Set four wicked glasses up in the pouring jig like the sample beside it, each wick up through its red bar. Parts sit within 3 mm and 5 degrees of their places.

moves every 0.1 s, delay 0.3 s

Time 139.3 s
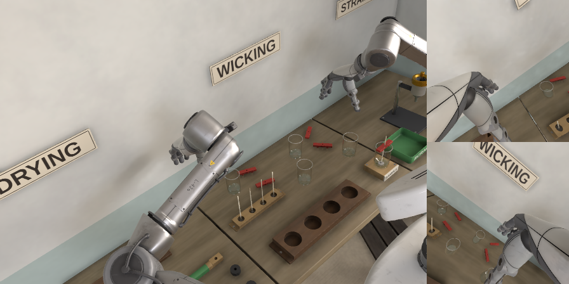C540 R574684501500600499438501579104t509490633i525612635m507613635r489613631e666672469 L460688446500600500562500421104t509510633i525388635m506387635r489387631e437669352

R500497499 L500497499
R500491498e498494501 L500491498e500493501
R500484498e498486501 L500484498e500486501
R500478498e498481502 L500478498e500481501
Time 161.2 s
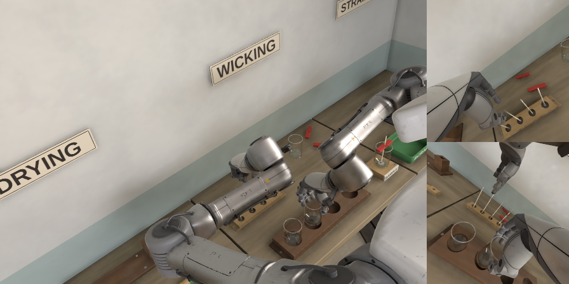C540 R543734440500600500438500579046t513517634i526579636m506580635r489574632e619664480 L496722460500600500562500421013t515470634i516428636m507453581r489457572e454674371

R501515500t499515498
R500514499t499515498
R500510499t499515498
R500505499t499515498m500494498
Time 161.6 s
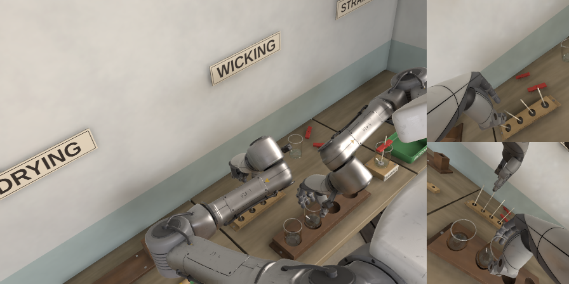C540 R543739441500600500438500579046t513517634i526579636m506580635r489574632e620667480 L496722460500600500562500421013t515470634i516428636m507453581r489457572e454674371

Rt499515498
Rt499515497
R500499498t499515498
Rt499515498
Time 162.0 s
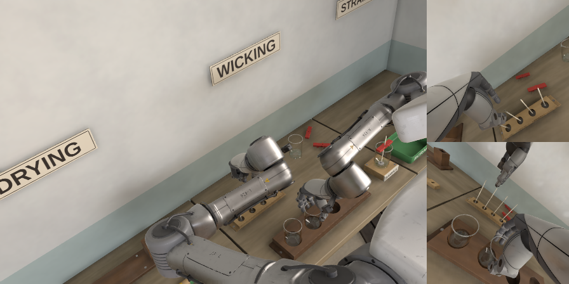C540 R543742441500600500438500579046t513517634i526579636m507580635r489574632e620669479 L496722460500600500562500421013t515470634i516428636m507453581r489457572e454674371

Rt499508499i499496499m500497499 L500502499t501496500i500504500
R500500499t500501500i500501500m500500501 L499507498t501495500i500505500
Rt500499500m500501500r500501500 L499513498t501495500i500506500
L500516498t501495500i501506500
Rt500499500i500501500m500501500r500502500 L501516499t501496500i501506500
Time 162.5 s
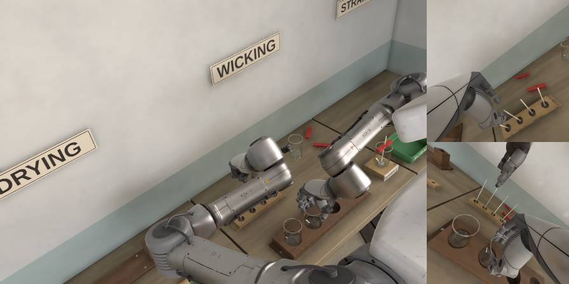C540 R543742441500600500438500579048t513517634i525580636m507581635r489574632e620669479 L496724460500600500562500421009t516467634i516431636m507453581r489457572e454675370

Rt500499500m500501500r500502500 L500512499t501496500i501506500
R501496499t499496500i500505500m500505500r500505500 L500506499t501496500i501506500
R501489498t499494500i500510500m500508500r500511500 Lt501496500i501506500
R500477501t499492500i499512500m500510500r500515500 Lt501496500
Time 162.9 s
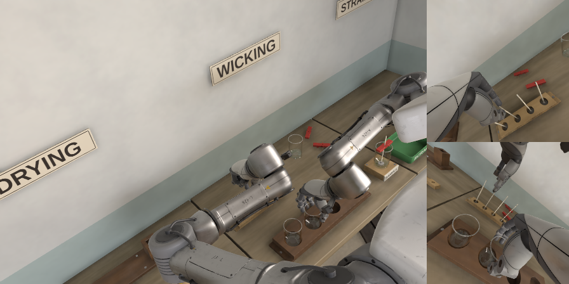C540 R543742441500600500438500579051t513515634i526581636m507582636r489576632e620669479 L496730460500600500562500421000t517461634i517439636m507453581r489457572e455678369

R499464505t499491500i499511500m500511500r500516500 L500500498t500499500i500503499
R499464517t499493500i499508500m500509500r500512500 Lt500498499i500503499m500500498r500500499
R499477536t500497500 Lm500500497r500500498
R500491550500500499500 L501496499
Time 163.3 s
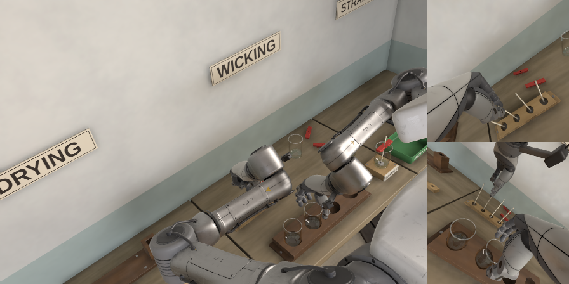C540 R543734442500600500438500579072t511506634i525594636m507593636r489592632e620663480 L496731460500600500562500421000t517459635i518443636m507453581r489457572e456679369

R500499555 L501490500r500500498
R499502555 L501479499e497487505
R499503555 L502466498e495480506
R499502554501500501500 L507457495e497478509
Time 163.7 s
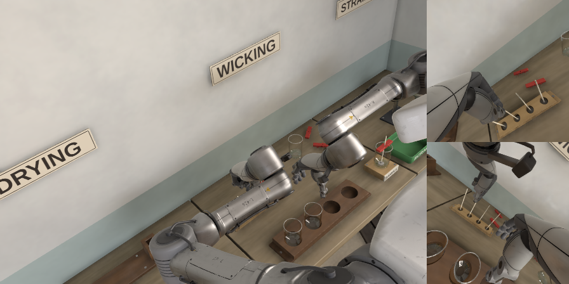C540 R543728460501600500438501579079t511503634i524598636m507599636r489599632e631652481 L496729460500600500562500421000t517459634i518443636m507453578r489457569e455678369

R499502554 L517455492e501480512
R499503554 L528460488e506484515
R499503555 L538469485e511490518
R499503555 L544480482e516494521
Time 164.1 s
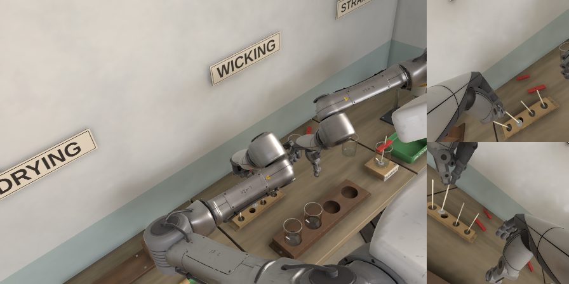C540 R543730483501600500438501578079t511503634i524598636m507599636r489599632e638647481 L499714458500600500562500421000t517459634i518443636m507453578r489457569e454670372

R499503555 L548489481e516484524
R499503553 L549495480e516469527
R499503550 L549498480e519461529
R499503541501500501500 L548500480e523461529
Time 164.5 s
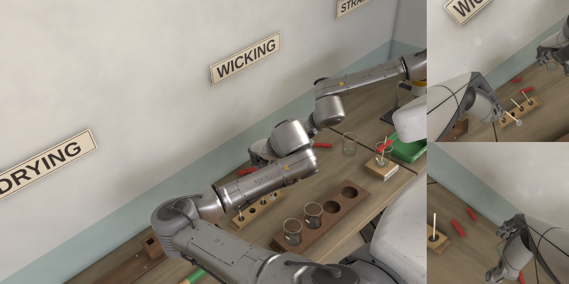C540 R543731507501600500438501579079t511503634i524598636m507599636r489599632e639646480 L517705452500600501562500421000t517459634i518443636m507453578r489457569e459665380

R499501528 L545501481e528465528
R500501514 L537503484499500500500e524472522
R500500504 L524503488e519482515
L512502493e509491507
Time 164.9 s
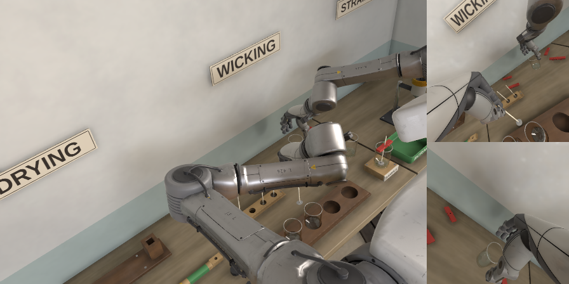C540 R543732525500600500438500578079t511503634i524598636m507599636r489599632e635648481 L536705444500600501562501421000t517459634i518443636m507453578r489457569e469650392

L504500497e504495503
L500500498
hold
hold
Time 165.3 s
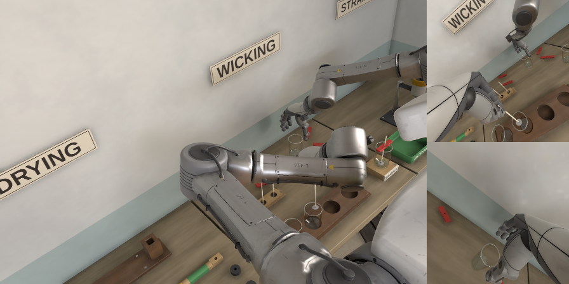C540 R543733527500600500438500578079t511503634i524598636m507599636r489599632e635648481 L543706441500600500562500421000t517459634i518443636m507453578r489457569e474644396

L501508497502500501500e503498502
L500518497505500502500e506496504
L499530497505500503500e507506504
L499538497504500502500e507518503
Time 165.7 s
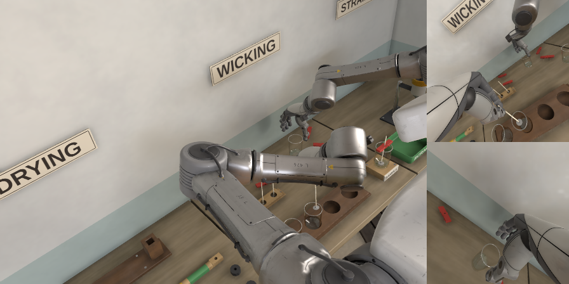C540 R543733527500600500438500578079t511503634i524598636m507599636r489599632e635648481 L543707441499600501562501421000t517459634i518443636m507453578r489457569e474644396

L500538497503500501500
L499531498
L500521498
L500513498
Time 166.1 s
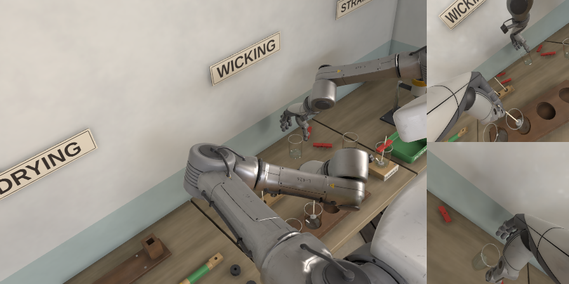C540 R543733527500600500438500579079t511503634i524598636m507599636r489599632e635648481 L542722441496600507562508422000t517459634i518443636m507453578r489457569e477649398

L500505498
hold
hold
R500510498t500502500i500499500m500497500r500498500 L500499499t500499500i500501500
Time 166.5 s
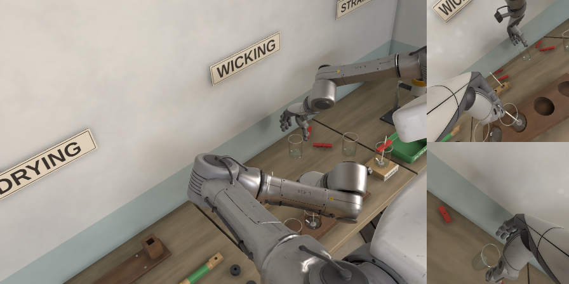C540 R543733527500600500438500578079t511503634i524598636m507599636r489599632e635648481 L542728440496600507562508422000t517459634i518443636m507453578r489457569e478654397

R500521498t501506500i500496500m500493500r500494500 Lt500499500i500501500
R500526498t501509500i500492500m500490500r500491500 Lt500501500i500499500
R500523499t502510500i500491500m500490500r500490500
R500515499t502510500i500491500m500490500r500490500 Lt500501500i500498500
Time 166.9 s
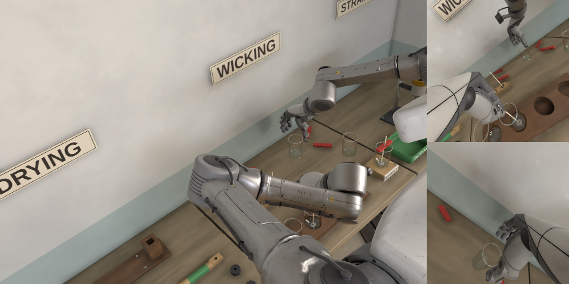C540 R543737527500600500438500578075t511505634i524597636m507595636r489596632e634651481 L543728440496600507562508422000t517459634i518443636m507453578r489457569e478654397

R500506498t502510500i500491500m500489500r500489500 Lt500501499i500496500
Rt500499500i500490500m500495500r500495500 Lt499505500i499490500
Rt499495500i500494500m500500499r500495500 L499497498t499509499i498482498m500500501r500500501
Rt500500499i500498499m500498499r500496500 L499492499t498510500i498484498m500500502r500500502
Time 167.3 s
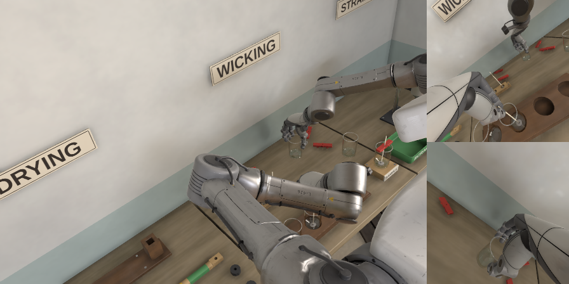C540 R543744527500600500438500578050t513517634i524585636m507582636r489583632e632655481 L543728441496600507562508422000t517462634i518445636m507453578r489457569e478654397

Rt501508499i500497499m500497499r500495500 L499486499t499506500i499491500r500500502
Rt501514499i500494499m500496500 L497476501t500501500i500498501e496481500
Rt501516498i500492498m500495499 L492469505499500500500t500499500i500501501r500500501
Rt501514498i499491498 L479477514
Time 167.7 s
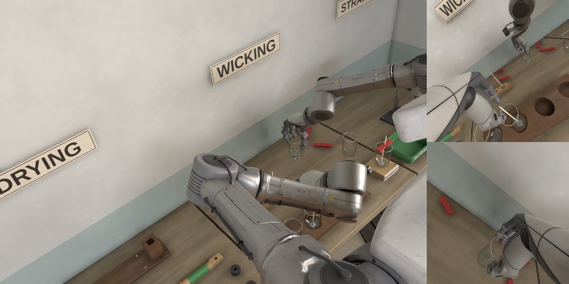C540 R543744527500600500438500578049t513515634i525580635m507581635r489576632e632655481 L542725441496600507562508422015t515471634i516427635m507453580r489457570e477653397

R500498498t501515498i499490498m500493498r500498500 L466490523498500499500
R500492498t501514498 L459501528498500498500e477494484
R500485496t501515498 L458506528498500498500e481496486
R503476486t501515498 L459507527499500499500e484500487
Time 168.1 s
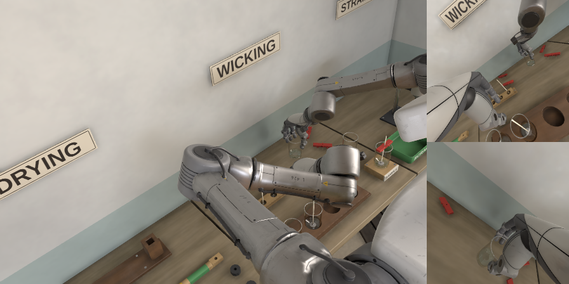C540 R543744527500600500438500578047t513517634i525579635m507581635r489574632e632655481 L534717447497600505562506422014t515471634i517428636m507453580r489457571e471645394

R507471473t501515498 L460507527499500499500e485501487
R511475461t501515498 L462507525499500499500e489503490
R513484452t501515498 L465507523499500499500e493503494
R513491448t501515498 L475504517
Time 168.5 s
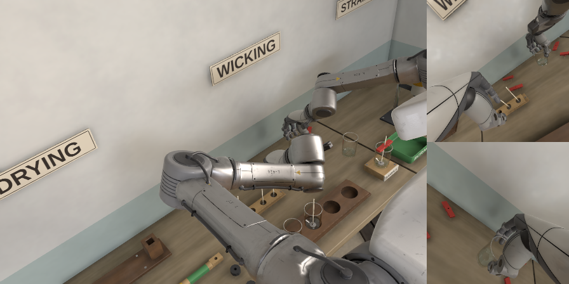C540 R544736522500600501438499579047t513517634i525579635m507580635r489573632e637649481 L518720459499600502562502421014t515471634i517428636m507453580r489457571e464643389

R513496446t501515498 L484503510
R513497446t501515498 L492500504
R514499445t501515498 L497500500500500500500
R514499446t501515498
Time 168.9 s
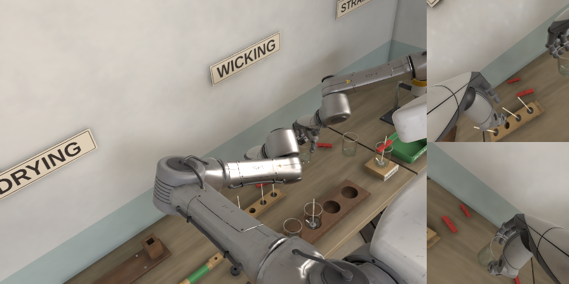C540 R549732502499600501438499579047t513517634i525579635m507580635r489573632e645645479 L507722467500600500562500421014t515471634i517428636m507453580r489457571e461644387

R514500446t501515498
R513501446t501515498
R513501446t501515498e497508501
R513502449t501515498
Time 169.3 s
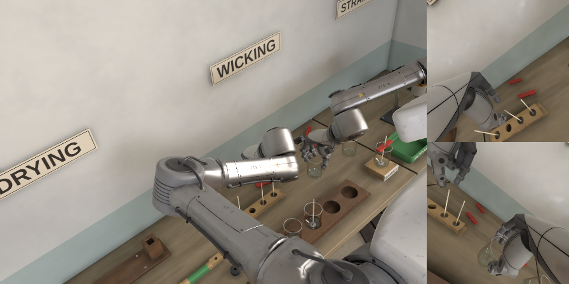C540 R554732480499600501438499579047t513517634i525579635m507580635r489573632e649646478 L506722467500600500562500421014t515471634i517428636m507453580r489457571e461644386

R511503455t501515498i499491499
R508505466t501515498
R505506479t501515498
R502503490t501515498
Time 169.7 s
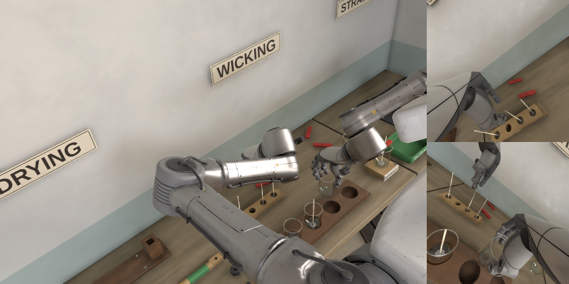C540 R559733460499600501438499579047t513517634i525579635m507580635r489573632e648651478 L506722467500600500562500421014t515471634i517428636m507453580r489457571e461644386

Rt501515498
Rt501515498
Rt501515498
R500500499t501515498
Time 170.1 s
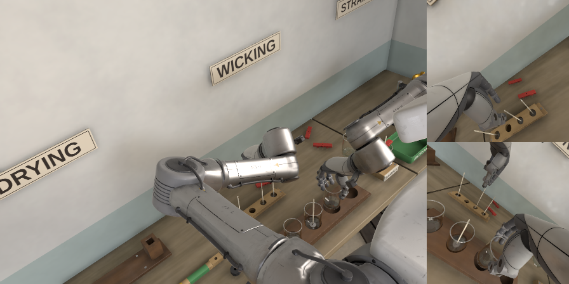C540 R560734454500600501438499579047t513517634i525579636m507580635r489573632e646654478 L506723468500600500562500421014t515471634i517428636m507453580r489457571e461644387

R500504499499500500500t501515498
R500508499t501515498
R500512499t501515498
R500514499t501515498
R500512499t501515498
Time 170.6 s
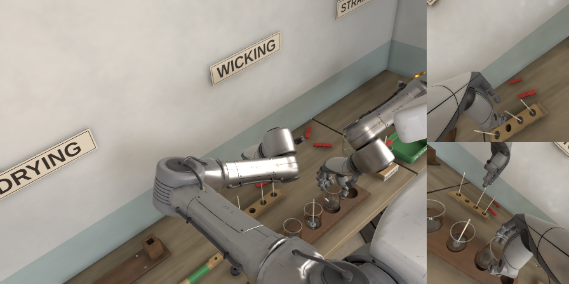C540 R560736454500600499438500579047t513517634i525579636m507580635r489573632e646655478 L506722467500600500562500421014t515471634i517428636m507453580r489457571e461644386

R500508499t501515498
R500503499t501515498
Rt501515498
Rt500515498
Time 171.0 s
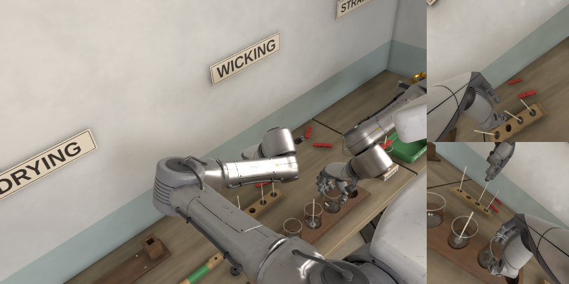C540 R560741455500600499438501579047t513517634i525579636m507580635r489573632e646659477 L506723468500600500562500421014t515471634i517428636m507453580r489457571e461644386

Rt500515498
R500499498t500511499i499493499m500495499 L500500499t500499500i499502500
Rt500504500i500498500m500498500 L500504499t501496500i500506500
Rt500499500i500501500m500501500 L500510498
Rr500501500 L500515498t501496500i501506500
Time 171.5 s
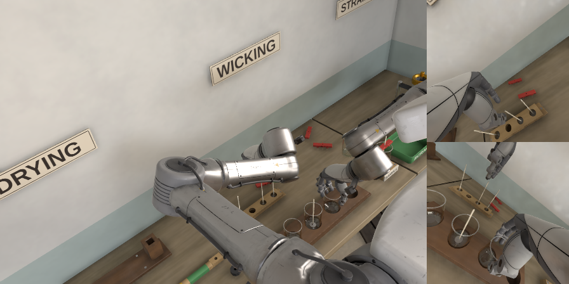C540 R560742455500600499438500579047t513517634i525579636m507580635r489573632e646659477 L506723468500600500562500421013t515470634i516428636m507453580r489457571e461644387

Ri500501500m500501500r500502500 L500517498t501496500i501506500
Rt500499500i500501500m500501500r500502500 L500513499i501506500e502509500
R500498499t500498500i500503500m500503500r500504500 L500509498t500497501i500506500e502505501
R500492499t499494500i500508500m500507500r500508500 L500504498t500496501i500506500
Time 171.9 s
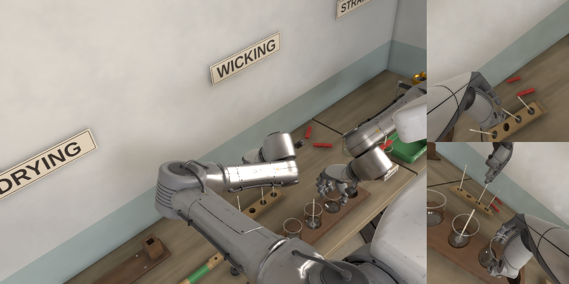C540 R560742454500600499438500579050t513515634i525580636m507582635r489574632e646659477 L506728468500600500562500421004t516465634i517436636m507453580r489457571e462649387

R500485499t499493500i500511500m500509500r500514500 Lt501495500i501506499
R501471502t499492500i500512500m500511500r500518500 Lt501493499
R504463508t499492500i500510500m500510500r500516499 Lt500497499i500502499
R511470524t499495500 Lt500497499i500503499m500500499r500500499
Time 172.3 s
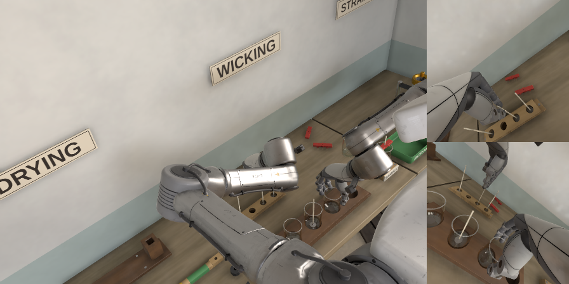C540 R560739455500600499438500579063t512510634i525588636m507589635r489584632e647657477 L506731467500600500562500421000t517461635i518443636m507453580r489457571e462650387

R518484539t500498500 L500498499r500500498
R523496548r500501500 L500492499m500500498
R524501550t500501500 L501483499
R523503550501500500500 L502470498
